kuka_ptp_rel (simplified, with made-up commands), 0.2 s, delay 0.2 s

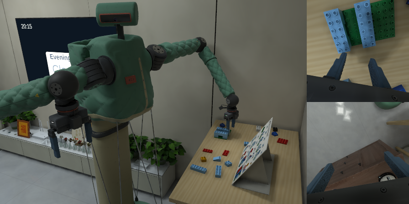R joints -57 77 75 129 95 -108 27, 440 -595 538, 0 0 -100, 0 100 0, 110. L joints 56 95 -101 110 74 -47 9, 401 688 88, 0 0 -100, 21 98 0, 48. Torso joints 846. Base. Camera 1146 -989 970, -62 70 -35, 76 65 -4

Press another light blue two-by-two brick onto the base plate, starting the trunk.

R: PTP_REL {A1 -0.13, A2 -0.33, A3 -0.19, A4 0.24, A5 -0.30, A6 0.26, A7 -0.12}
L: PTP_REL {A1 6.46, A2 -4.62, A3 -5.29, A4 -3.69, A5 0.95, A6 -0.67, A7 -16.53}
SET_torso({t1 3.9})
SET_base({forward 0.1, left 0.1, turn_left 0.04})
